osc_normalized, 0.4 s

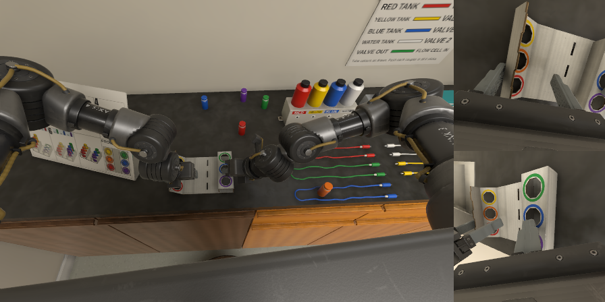R 433 -44 50, 37 53 -76, 14 -84 -52, 0. L 441 103 38, 34 -8 -94, -8 -100 5, 80. Base. Head -7 56. Camera 117 -8 643, 56 -7 -83, -12 -99 0

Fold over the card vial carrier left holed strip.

[0.000, 0.000, 0.000, 0.000, 0.000, 0.000, 1.00, -0.015, -0.148, 0.094, 0.047, -0.007, -0.009, -0.32, 0.000, 0.000, 0.000, 0.000, 0.000]
